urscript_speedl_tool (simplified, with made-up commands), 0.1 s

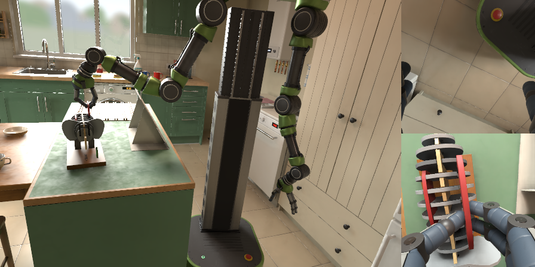R -493 328 1151, 3 97 25, 91 -13 40, 0, tips 0 -10 144, 12 7 146, -12 7 146. L 525 798 1167, 6 100 -7, -63 10 77, 126, tips 0 75 145, 12 -74 147, -12 -74 147. Base. Camera 1427, 3 34 94, 100 -9 0

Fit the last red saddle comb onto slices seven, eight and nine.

right: speedl(in_tool([0.000, 0.000, 0.000, -0.04, 0.00, 0.02]), a=5)
right: rq_move(255)
right: set_thumb([0.000, 0.000, 0.000])
right: set_index([0.000, 0.000, 0.000])
right: set_middle([0.000, 0.000, 0.000])
left: speedl(in_tool([0.000, 0.000, 0.000, 0.00, 0.00, 0.00]), a=5)
left: rq_move(0)
left: set_thumb([0.000, 0.000, 0.000])
left: set_index([0.000, 0.000, 0.000])
left: set_middle([0.000, 0.000, 0.000])
set_base([0.000, 0.000, 0.00])
